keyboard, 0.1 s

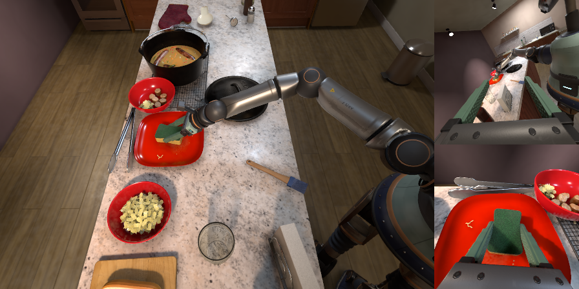R -188 696 529, -78 62 11, 15 2 99, 55. L 416 395 -135, -38 7 92, 87 36 33, 80. Camera 1655, -1 83 56, 100 2 0

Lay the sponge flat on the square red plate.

R> x1
